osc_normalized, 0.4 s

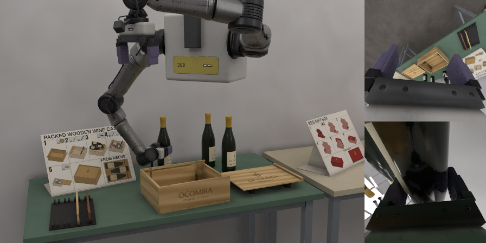R -223 -385 128, -100 -7 0, 7 -100 0, 74. L 607 110 663, 0 0 -100, 0 -100 0, 94. Base. Camera 1602 873 748, -83 -52 -21, -52 85 -2

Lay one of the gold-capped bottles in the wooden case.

[0.045, 0.036, 0.276, -0.044, -0.056, 0.001, -0.36, 0.000, 0.000, 0.000, 0.000, 0.000, 0.000, -1.00, 0.000, 0.000, 0.000]
